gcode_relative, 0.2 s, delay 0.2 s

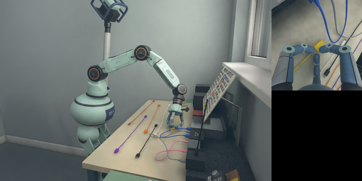R 552 -129 17, -8 -56 -82, -92 -28 28, 15, tips 0 -16 133, 14 8 132, -14 8 132. Base. Camera 692 -1206 487, -32 92 -21, 95 32 -3

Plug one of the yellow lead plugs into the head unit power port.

G91 G1 X0.2 Y0.3 Z-3.7 A0.0 B0.0 C0.0 S0.0
M100 (thumb) 0.0 5.0 0.0
M100 (index) -4.6 -2.7 -0.6
M100 (middle) 4.0 -2.0 0.1
